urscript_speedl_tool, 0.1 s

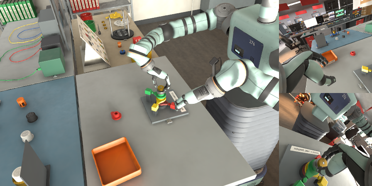R 54 628 767, 1 100 0, 93 -1 -36, 27, tips 13 19 104, 20 59 105, 5 59 105. L 119 513 529, -20 88 42, 90 0 44, 42, tips 13 -12 104, 20 -66 105, 5 -66 105. Base. Camera 754, -5 65 76, 100 7 0

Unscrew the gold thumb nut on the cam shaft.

speedl(in_tool([0.000, 0.002, 0.004, -0.01, -0.01, 2.07]), a=5) # right
rq_move(158) # right
set_thumb([0.000, -0.013, 0.000]) # right
set_index([0.000, 0.000, 0.000]) # right
set_middle([0.000, 0.000, 0.000]) # right
speedl(in_tool([0.000, 0.000, 0.000, 0.00, 0.00, 0.00]), a=5) # left
rq_move(122) # left
set_thumb([0.000, 0.000, 0.000]) # left
set_index([0.000, 0.000, 0.000]) # left
set_middle([0.000, 0.000, 0.000]) # left
set_base([0.000, 0.000, 0.00])
